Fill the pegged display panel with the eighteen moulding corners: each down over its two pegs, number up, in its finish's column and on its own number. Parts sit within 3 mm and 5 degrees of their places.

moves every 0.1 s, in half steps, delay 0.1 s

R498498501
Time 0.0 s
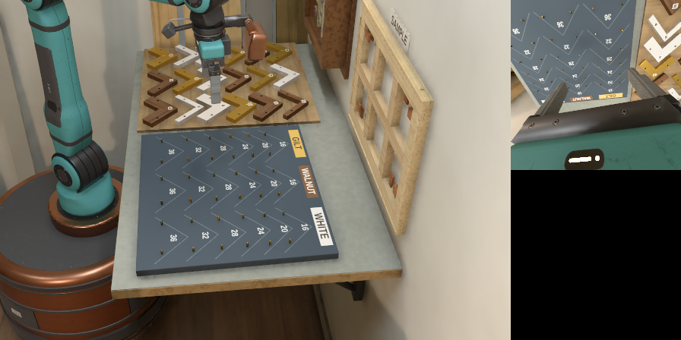C539 R478682549500600500476500597110

E510500
E535500
E569500
E600500
E615500
E609500
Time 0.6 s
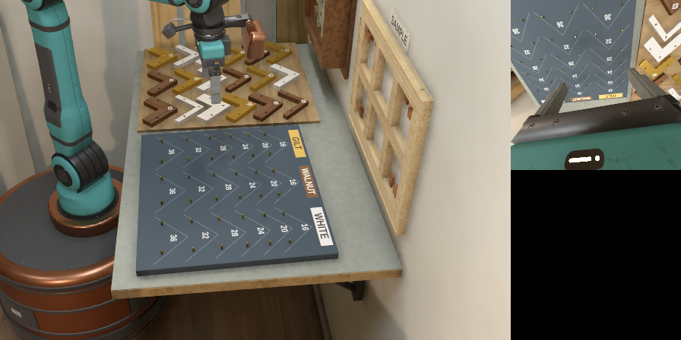C539 R478682549500600500476500597110

E584500
hold
hold
hold
hold
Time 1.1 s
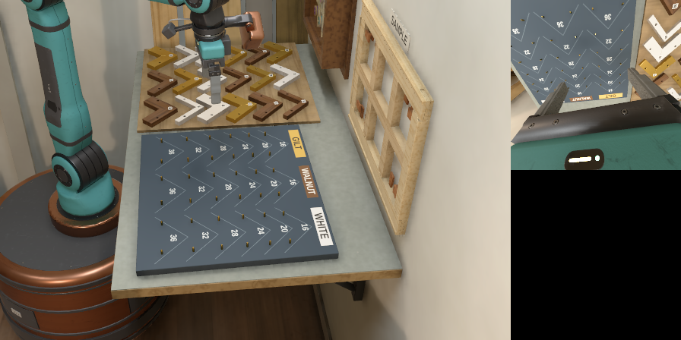C539 R478682549500600500476500597110

hold
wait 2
E493504
E471515
E439531
E405547
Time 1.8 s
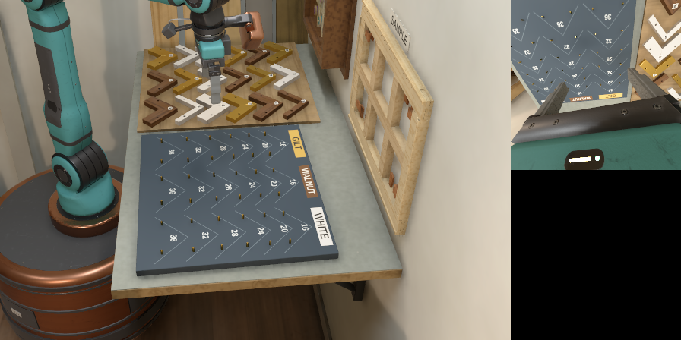C539 R478682549500600500476500597110

E383558
E379560
E395553
E427537
hold
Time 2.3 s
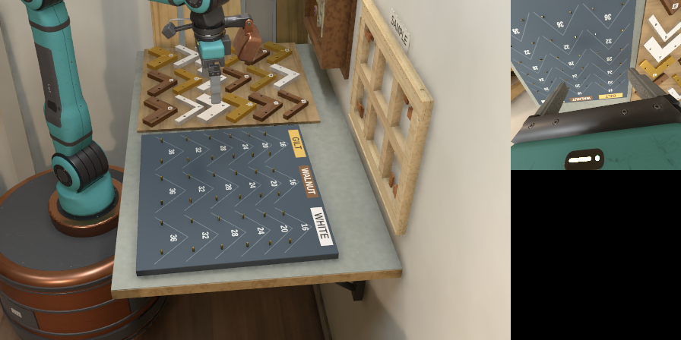C539 R478682549500600500476500597110

hold
hold
hold
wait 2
R498498508500500500460
R498498518500498500460
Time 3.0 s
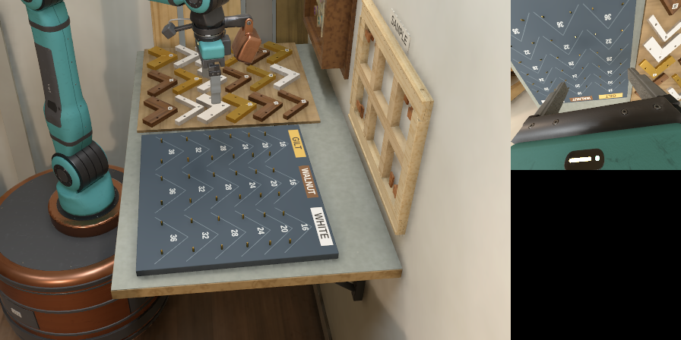C539 R478682549500600500476500597110

R499502545500494500460
R500506574500488500460
R503512608500484500462
R505520634501480498500
R508526648501478498500
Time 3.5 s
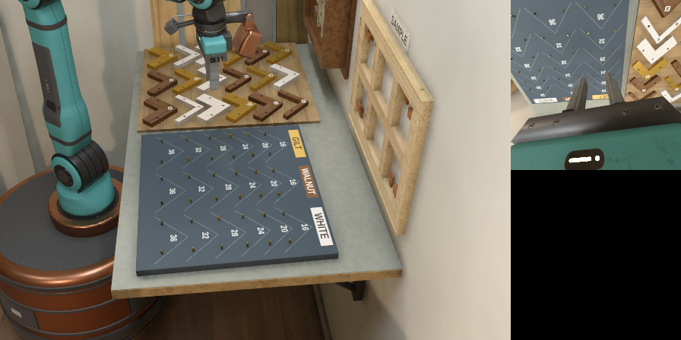C539 R479683558500600500471500596026

R506528656501478498500
R507530658500478500500
R505532657500478500500
R506534655500478500500
R505534652503478499500
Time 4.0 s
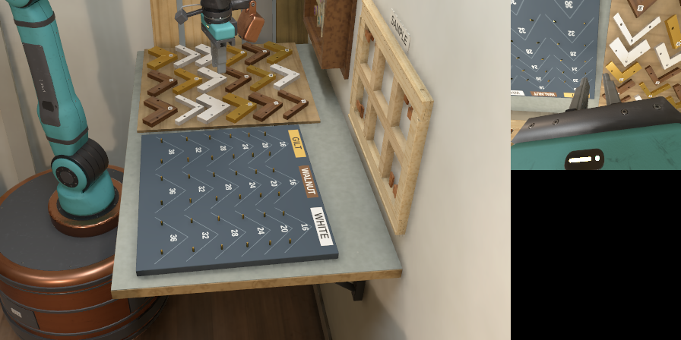C539 R480689586500600499458501591026

R507536648503478499500
R507536644503478499500
R507536642503480499500
R505538639503480499500
R505538636503480499500
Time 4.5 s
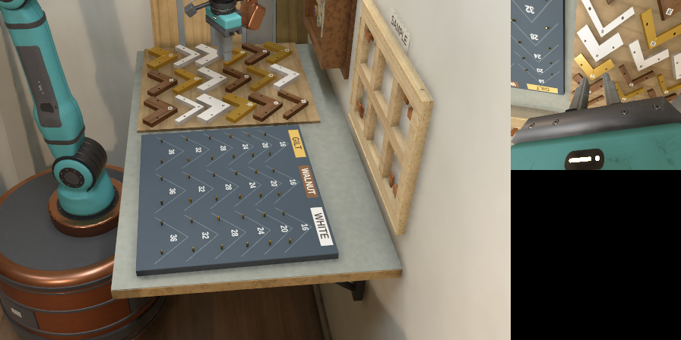C539 R482696614500600499446501584026

R505540634501480498500
R505540630500482500500
R505542625500482500500
R506542620502482501500
R506542617503482500500
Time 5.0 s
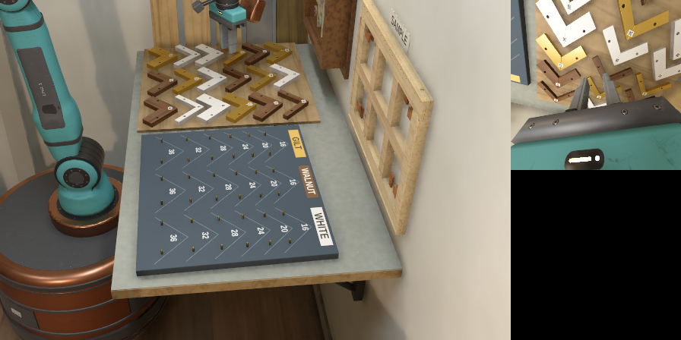C539 R483703638500600499436501577026

R504542613503484500500
R504542610503484500500
R505544605501486499500
R505544599501486499500
R503544593500486500500
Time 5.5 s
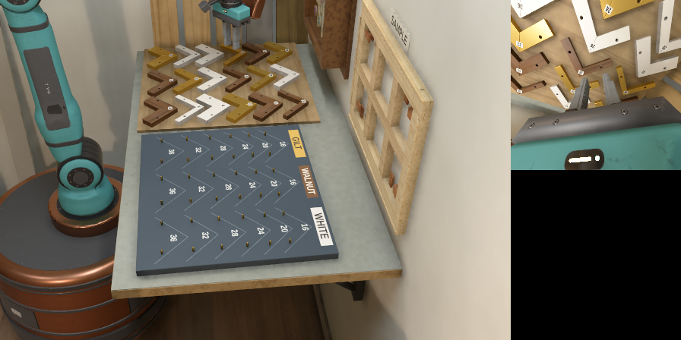C539 R485712660500600499428500569026

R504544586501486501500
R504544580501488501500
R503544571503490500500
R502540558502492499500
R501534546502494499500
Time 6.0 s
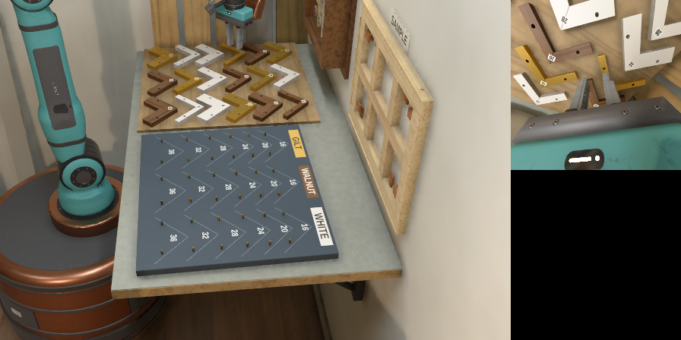C539 R486721676500600499422500563026

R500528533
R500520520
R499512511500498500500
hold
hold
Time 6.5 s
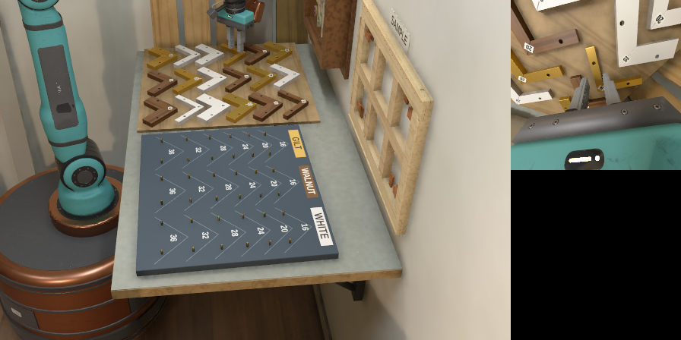C539 R486726682500600500420500561026

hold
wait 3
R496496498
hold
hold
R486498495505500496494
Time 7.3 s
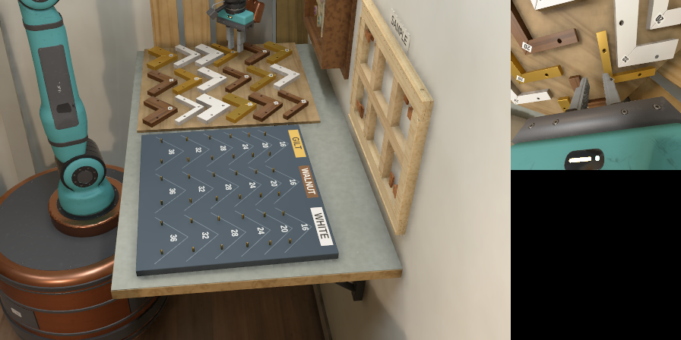C539 R486726683500600500420500560026

R474498489510500493500
R452496483516500488500
R438496477519500486500
R443496481518500487500
R456498485514500489500
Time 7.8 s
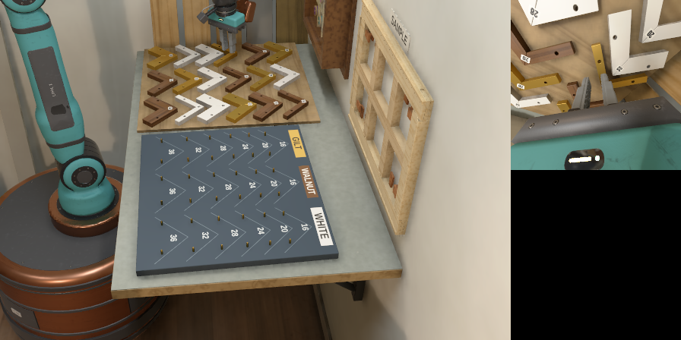C539 R479726680506600507420500560020

R476498491
hold
R495498496
hold
hold
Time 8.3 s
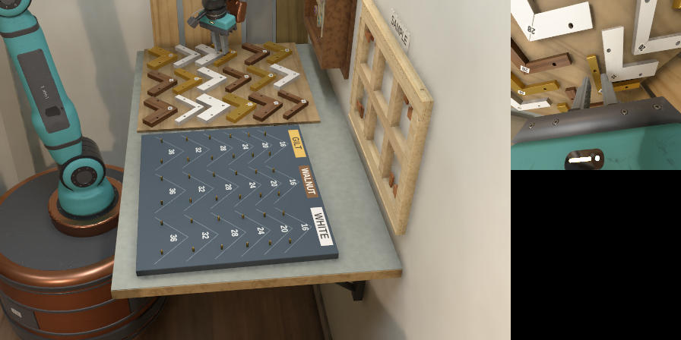C539 R475726679509599512420500560020

R502498496500500500510
R509498488
R527498470497500502500
R549498448495500504500
R575498426492500506500
R593500408490502507500
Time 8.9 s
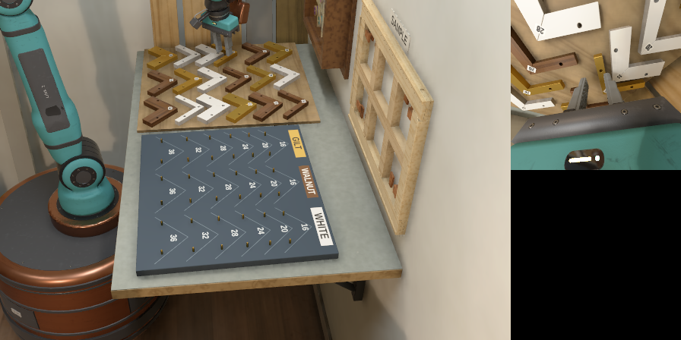C539 R478726676509599511420500560030

R605500396489502508500
R608500391487502510500
R600500397489502508500
R591500408490502507500
R571500425491502505500
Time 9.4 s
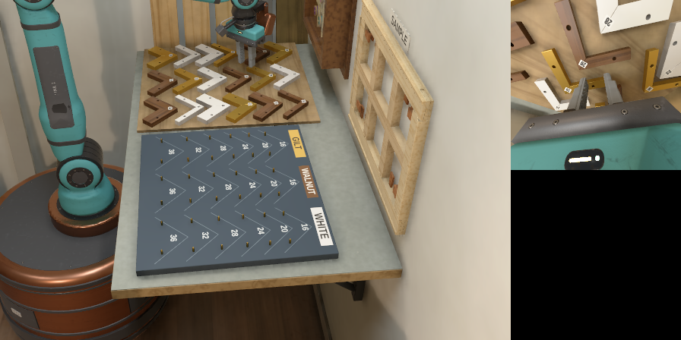C539 R497726658503600505421499561030

R553498444492502503500
R533498464
R518498478
hold
hold
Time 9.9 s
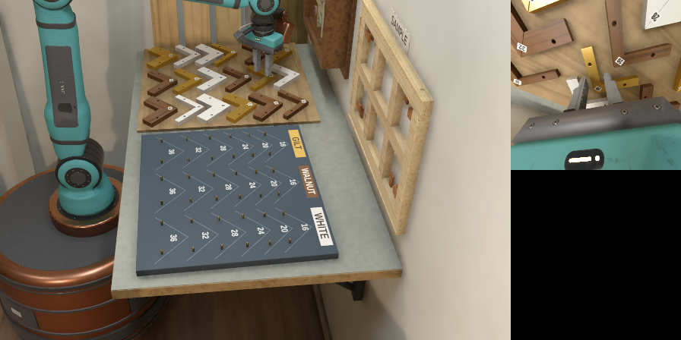C539 R508727647500600501421500562030

hold
R500498500
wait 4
R498498501
hold
hold
R497512502
R496526501
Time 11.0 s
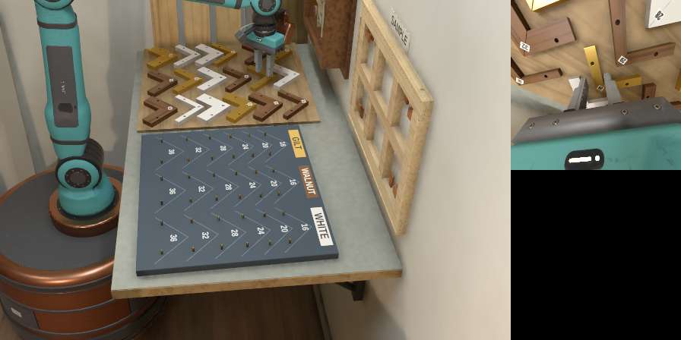C539 R508727647500600500421500562030

R496538501
R496540501
R498534501
R498526501
R498516501
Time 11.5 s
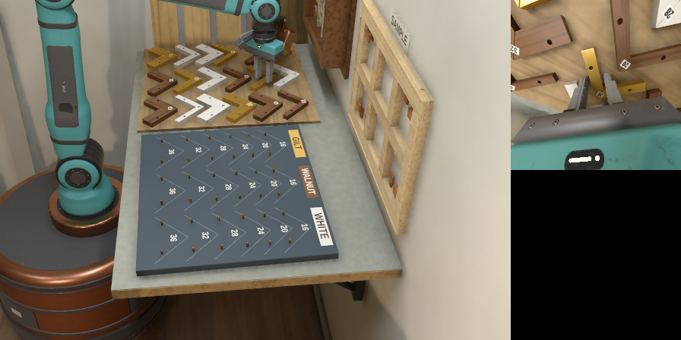C539 R508733647500600500421500562030

hold
hold
hold
R499498498498500501470
hold
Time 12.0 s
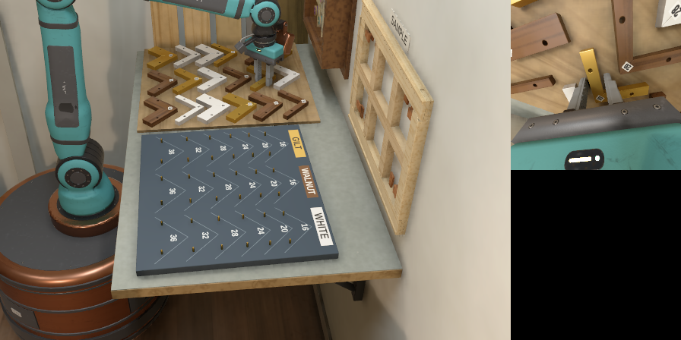C539 R508735647500600500421500562030

hold
R497498500500500500500
hold
hold
hold
R498482501
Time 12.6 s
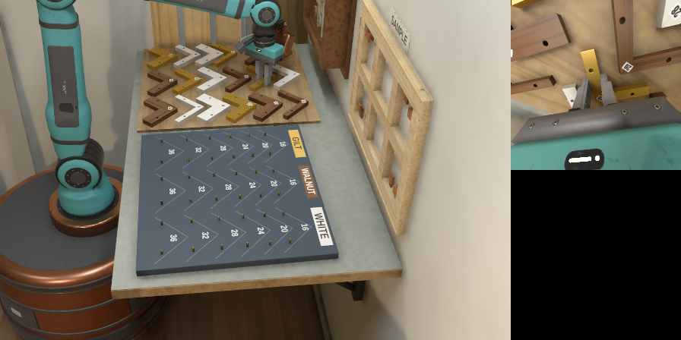C539 R508735647500600500421500562019

R499466498
R499446496
R499434486
R496434462
R495442435
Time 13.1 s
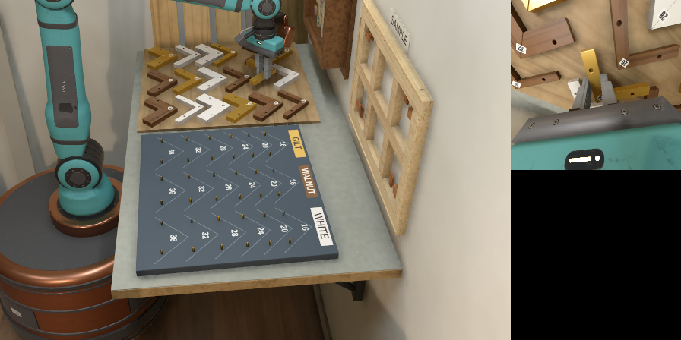C539 R508728646500600500421500562019

R493456401
R493470378500498500500
R494482360
R494490352
R492496349
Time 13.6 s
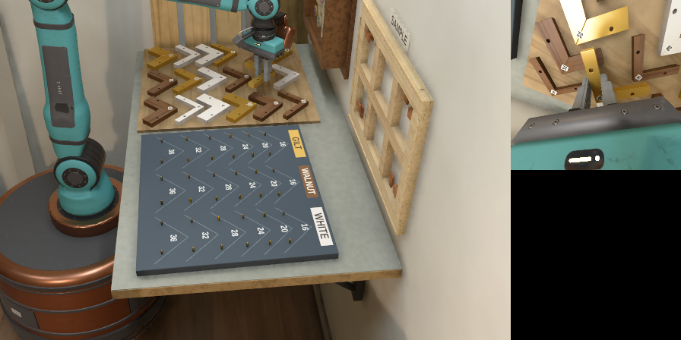C539 R507721627500600501421499561019

R492498349
R492498349
R492498349
R491498348
R491498348
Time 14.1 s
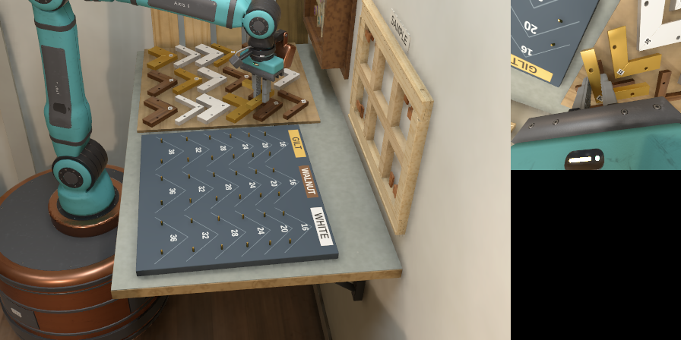C539 R506721598500600501421499561019

R492502349497498500500
R493506354
R493516366
R493524382
R494532406
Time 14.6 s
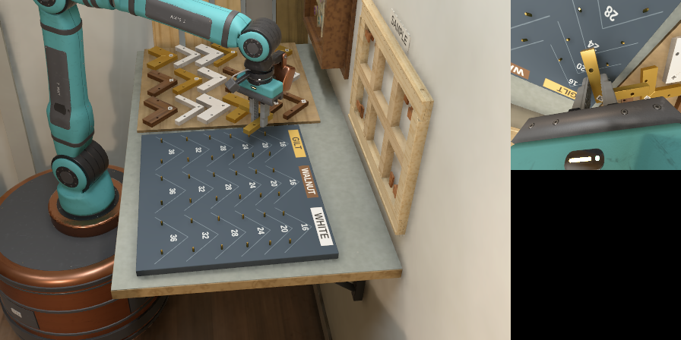C539 R505722571500600501420500560019

R496532428
R496524455
R498516474
R499508488500500500500
hold
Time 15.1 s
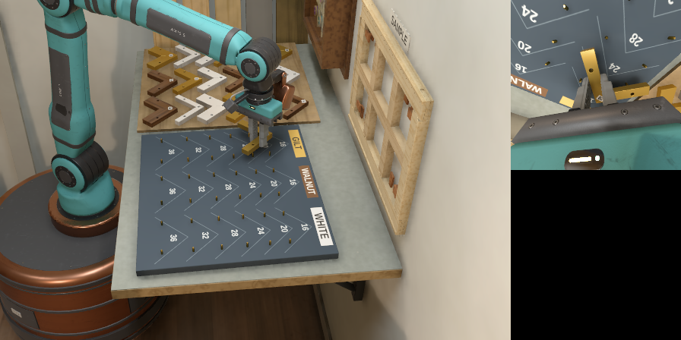C539 R505728559500600500420500560019

R497498500
hold
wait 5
R497500502
R497504502
R497508502
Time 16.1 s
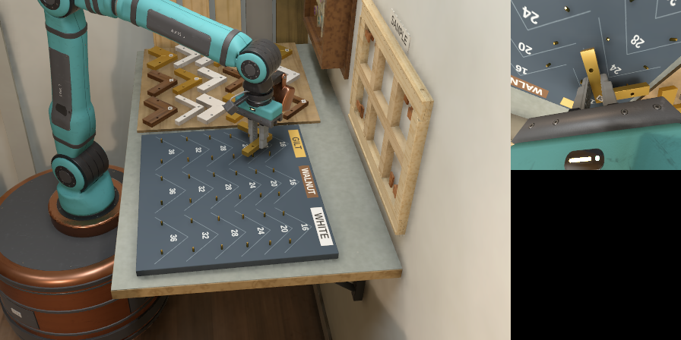C539 R505728559500600500420500560019

R497512502
R497512502
R497514502
R498512501
R498512501
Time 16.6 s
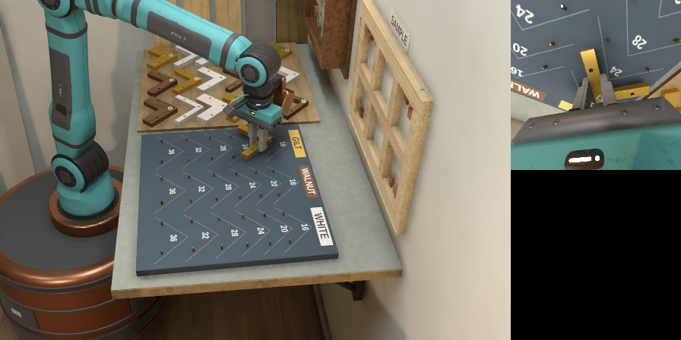C539 R505731559500600500420500560019

R498512501
hold
hold
hold
hold
hold
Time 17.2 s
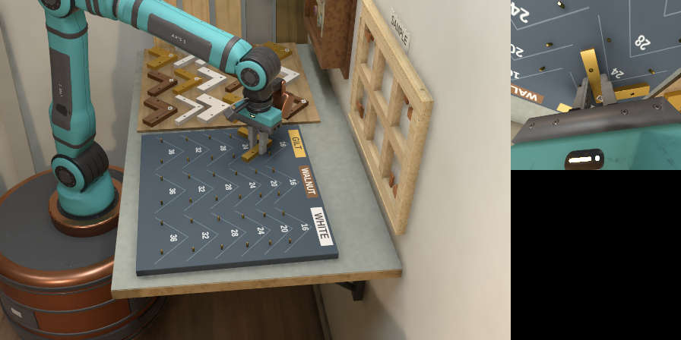C539 R505733559500600500420500560019

R498498501500500500510
R498498501500500500504
hold
R496498501
R496494501
R496478501
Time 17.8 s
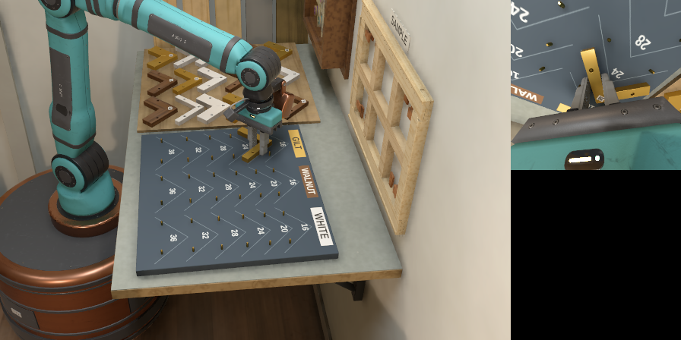C539 R505733559500600500420500560023

R497460502
R495448506
R491442514500500500511
R477448535
R463456558
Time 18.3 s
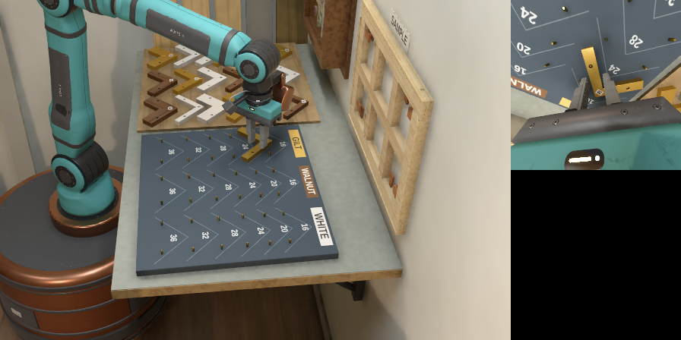C539 R504727560500600500420500560034

R444468585500502500500
R431476605
R423486617500502500500
R420492622500502500500
R418496623
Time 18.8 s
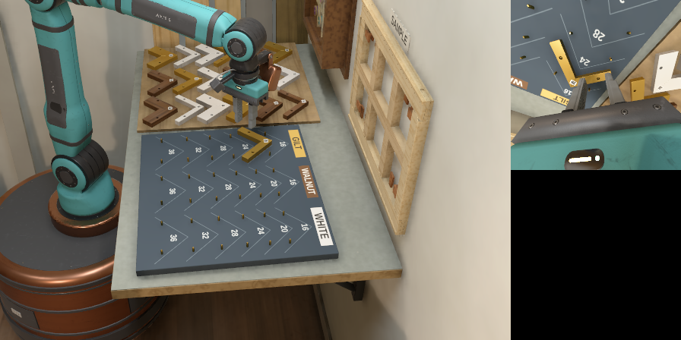C539 R495721574500600500421500561034

R420498625500504500500
R417498625
R418498625
R417498624
R418498625503504500500
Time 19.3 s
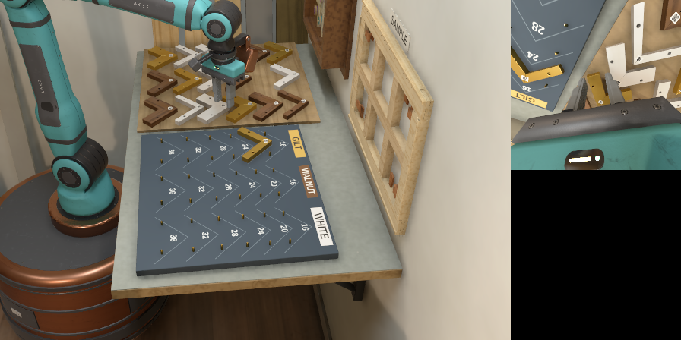C539 R480721598500600499422500562034

R418498625
R418498625
R419500623
R422504619500502500500
R429512608
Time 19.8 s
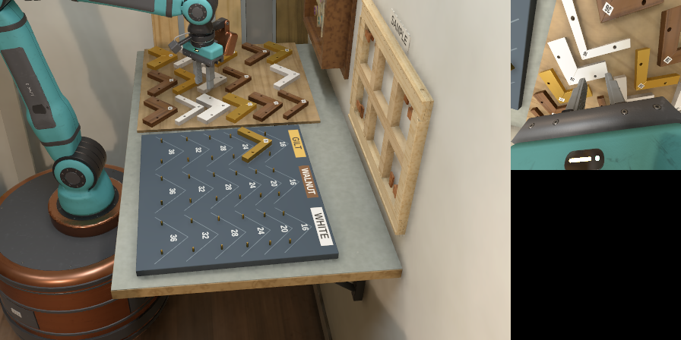C539 R465721621500600500423500564034

R437520596500504500500
R449524576
R462526558503502500500
R476518536
R486512520
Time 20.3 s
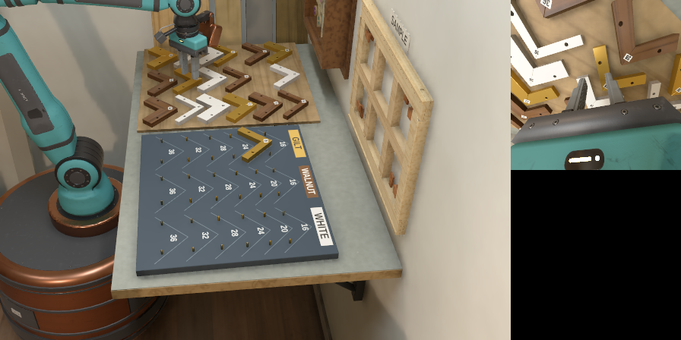C539 R454725639500600499424501565034

hold
R495500504
hold
hold
hold
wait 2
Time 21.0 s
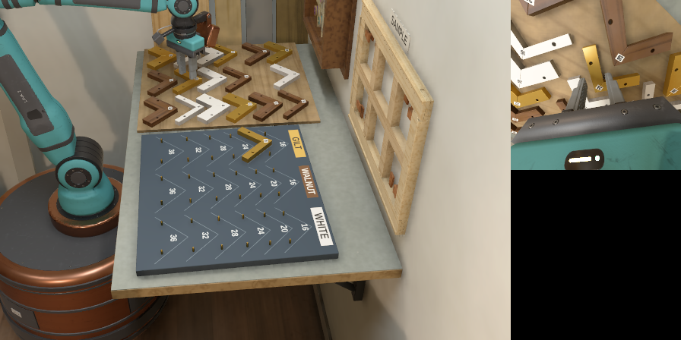C539 R452726641500600500424500565034

R499500498
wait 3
R499500498
R497512500
R497526500
R497536500500502500500
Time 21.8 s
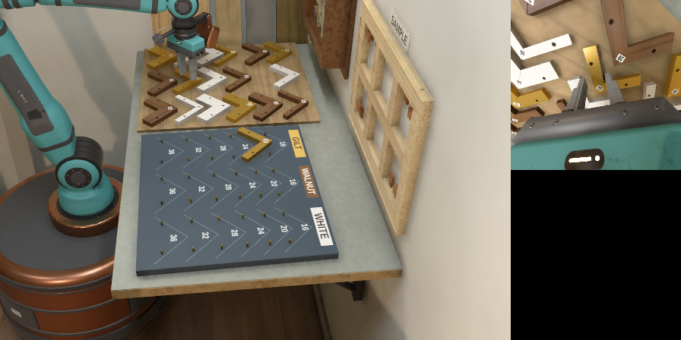C539 R453727641500600500424500565034

R497540500
R497534500
R497526500
R497516500
R499510498
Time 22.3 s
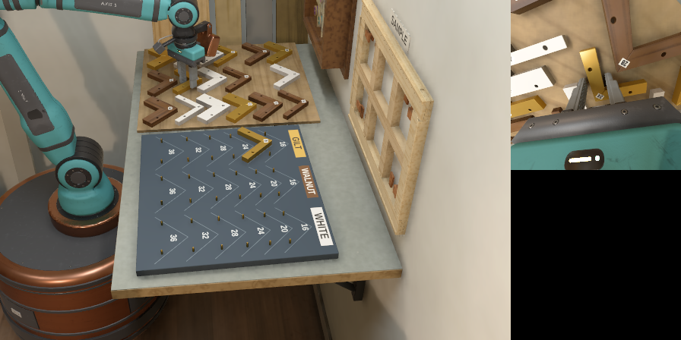C539 R452734641500600500425500566034

hold
hold
hold
R497498500500500500466
hold
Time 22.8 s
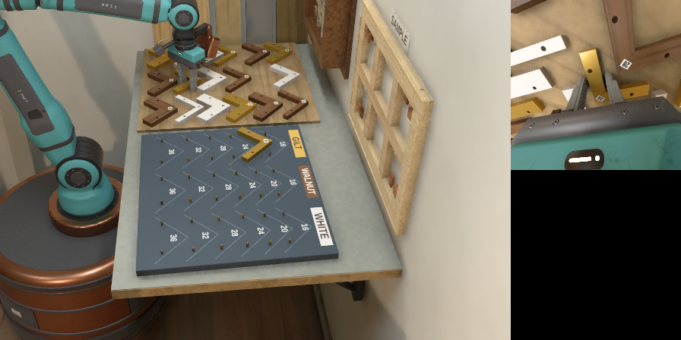C539 R452735641500600500424500566032

hold
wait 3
R498482501
R499466498
R500446494
R504434486
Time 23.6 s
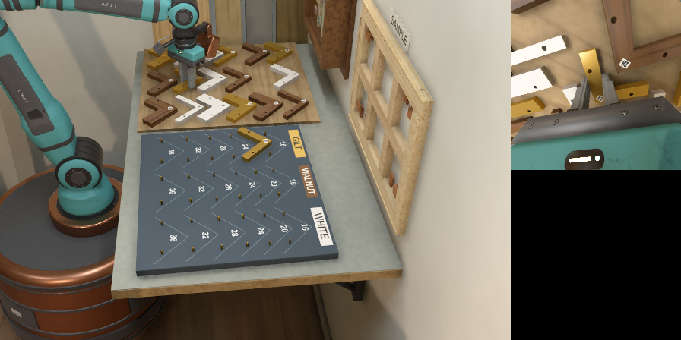C539 R452734641500600500424500566023

R515434463500498500500
R528442438
R544458407
R554472382499498498500
R561484369
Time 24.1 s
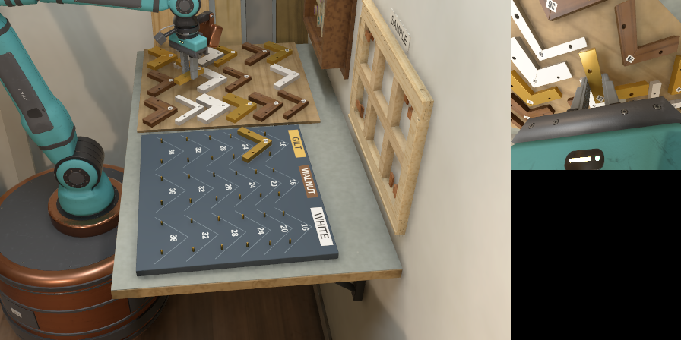C539 R456723634500600501424499565023

R564492359499496498500
R566496355
R567498352
R568498353497498500500
R567500354497498500500
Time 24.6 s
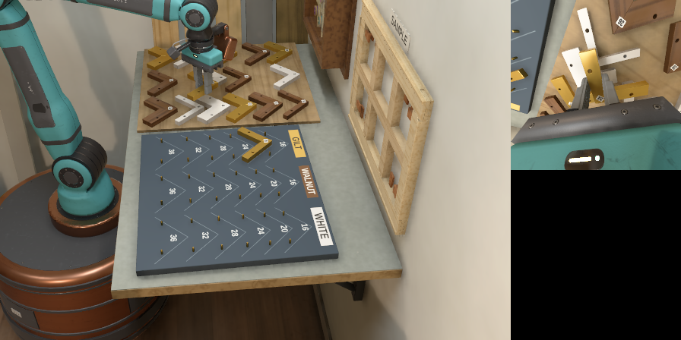C539 R468721609500600501423499564023

R567498354497496500500
R566500353
R566502356
R564506359498496501500
R559516371
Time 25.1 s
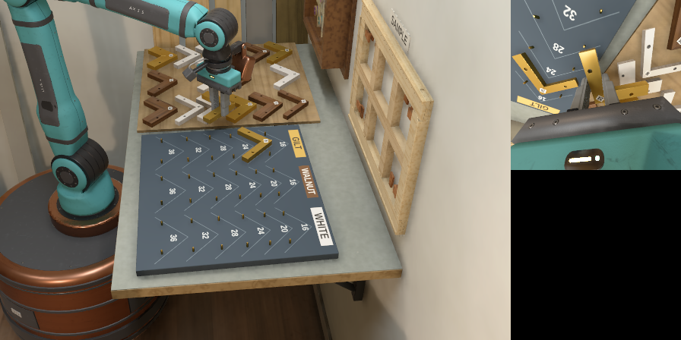C539 R481721582500600501422500562023

R553526387
R541532410
R531532433
R518524458499498498500
R510516477
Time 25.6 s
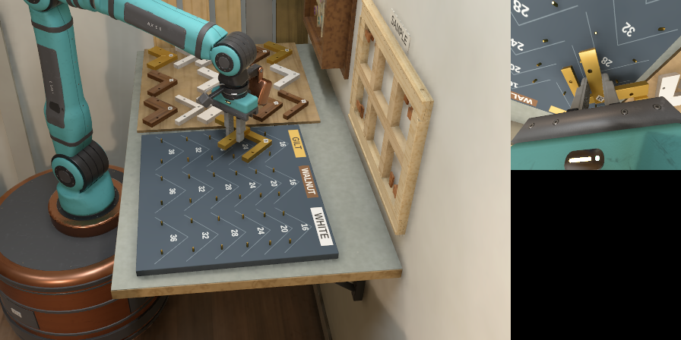C539 R491726561499600501421499561023

R504506489
hold
hold
hold
hold
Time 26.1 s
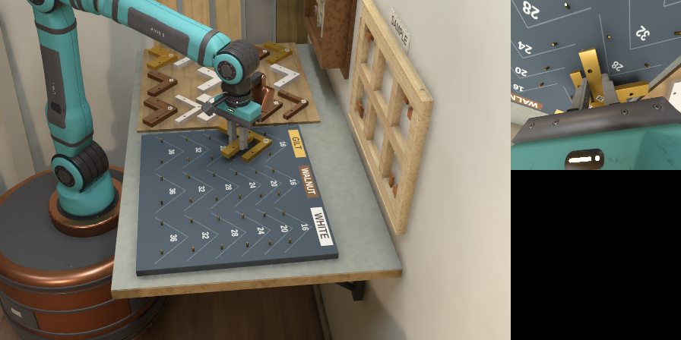C539 R493728557500600500420500561023

hold
hold
R497498502
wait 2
R497500502
R497504502
R497508502
R497512502
R497512502
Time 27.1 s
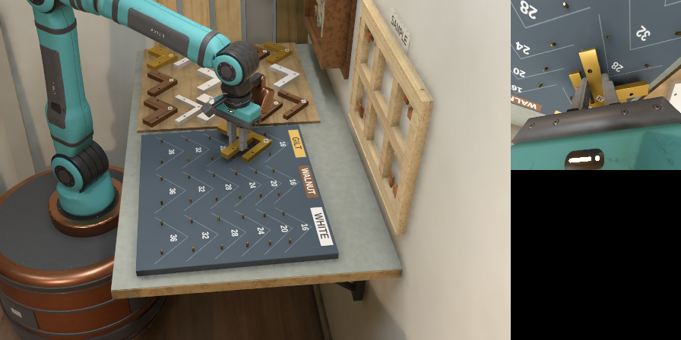C539 R492729558500600500420500561023

R498514501
R498514501
R498514501
R498514501
hold
